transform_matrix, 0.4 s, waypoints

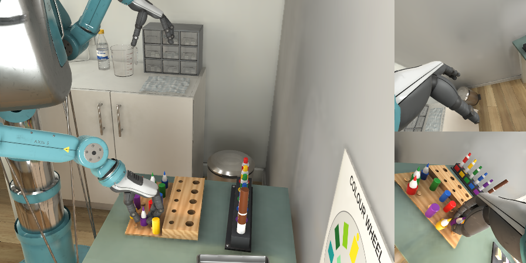R 265 -369 28, 0 0 -100, 97 -24 0, 13, tips 15 33 124, 24 61 125, 7 61 125. L 403 71 340, 0 0 -100, -100 0 0, 96, tips 15 12 123, 21 -106 124, 4 -106 125. Base. Camera 135 -1096 630, 30 84 -45, 94 -33 2
right matrix: 0.245 0.970 0.004 0.265 0.970 -0.245 0.002 -0.369 0.003 0.004 -1.000 0.028; gripper: 0.013; thumb: 0.015 0.033 0.124; index: 0.024 0.061 0.125; middle: 0.007 0.061 0.125
left matrix: 0.000 -1.000 0.000 0.403 -1.000 0.000 0.000 0.071 0.000 0.000 -1.000 0.340; gripper: 0.096; thumb: 0.015 0.012 0.123; index: 0.021 -0.106 0.124; middle: 0.004 -0.106 0.125
base: 0.000 0.000 0.000

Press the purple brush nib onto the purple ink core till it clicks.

right matrix: 0.245 0.970 0.004 0.265 0.970 -0.245 0.002 -0.369 0.003 0.003 -1.000 0.030; gripper: 0.000; thumb: 0.017 0.052 0.117; index: 0.023 0.052 0.122; middle: 0.006 0.054 0.121
